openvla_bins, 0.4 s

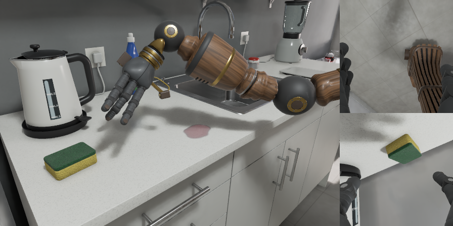R -146 -8 575, -62 78 -9, 33 16 -93, 107, tips 0 -63 145, 23 99 132, 0 61 146, -23 99 132. L 287 230 -73, 1 92 40, -5 -39 92, 126, tips 0 76 145, 23 -74 147, 0 -74 147, -23 -74 147. Camera 1235, -1 -92 -40

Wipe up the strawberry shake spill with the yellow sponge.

96 157 94 161 122 132 216 128 128 128 128 128 128 128 128 128 128 128 128 128 128 128 128 128 128 255 128 128 128 128 128 128 128 128 128 128 128 128
